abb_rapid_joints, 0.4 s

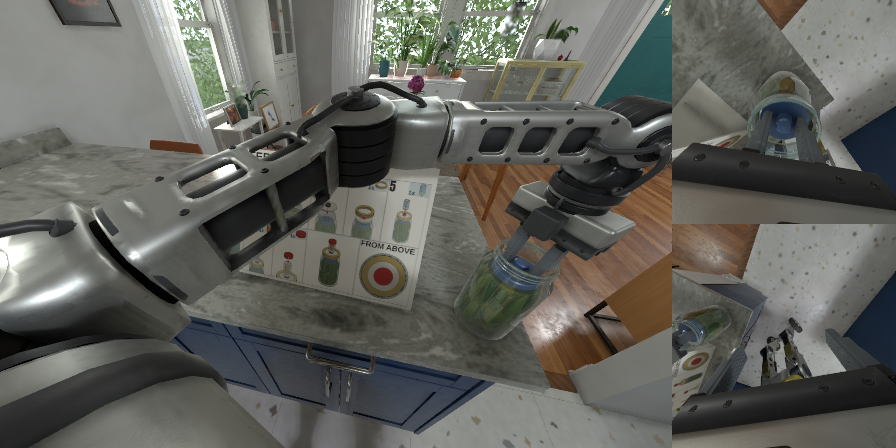R joints 155 68 -123 110 121 -109 70, 330 -330 338, 0 0 -100, -50 -87 0, 110. L joints 98 -9 -92 56 -81 92 -152, 479 -94 174, 0 0 -100, -60 -80 0, 33. Torso joints 468. Base. Head 31 40. Camera 113 44 460, 65 40 -64, 52 -86 0
T_ROB_R: MoveAbsJ [155.0,67.9,-123.1,109.9,120.7,-109.0,70.1], vmax, fine, tool0;
T_ROB_R: g_MoveTo 110.0;
T_ROB_L: MoveAbsJ [98.0,-8.9,-92.2,55.7,-81.4,91.9,-152.1], vmax, fine, tool0;
T_ROB_L: g_MoveTo 32.8;
Set_torso [467.8];
Set_base [0.0,0.0,0.0];
Set_head [31.2,40.1];

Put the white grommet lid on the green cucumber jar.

T_ROB_L: MoveAbsJ [100.2,-9.1,-90.8,54.9,-80.3,94.1,-152.4], vmax, fine, tool0;
Set_head [31.1,40.0];
